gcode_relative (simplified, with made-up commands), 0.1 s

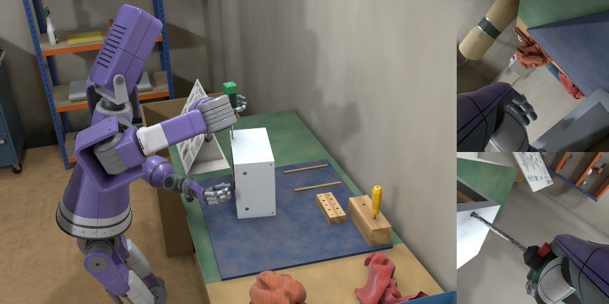R 484 161 1210, 99 7 -7, -8 100 -5, 0, tips 16 46 120, 20 59 121, 5 48 123, -12 58 120. L 372 -15 973, 97 -14 17, 15 99 0, 46, tips 15 -16 124, 21 -77 125, 4 -77 125, -12 -78 122. Base. Camera 134 -1541 1999, 14 86 -49, 98 -20 -6

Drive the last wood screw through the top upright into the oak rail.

T1 M100 (ring) 0.0 -2.3 -0.5
T2 G91 G1 X0.0 Y0.0 Z0.0 A0.0 B0.0 C0.0 S45.9
